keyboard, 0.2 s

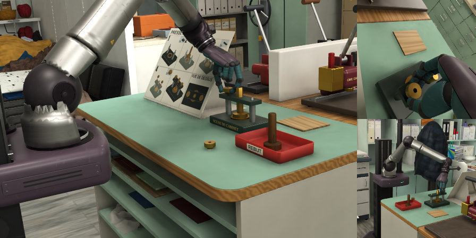R 131 276 1308, -1 100 1, 88 1 -48, 21, tips 13 28 124, 24 65 125, 6 64 125, -10 43 56, -22 42 51. Camera 382, -2 27 96, 100 7 0

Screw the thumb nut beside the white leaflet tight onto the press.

> e1 x15
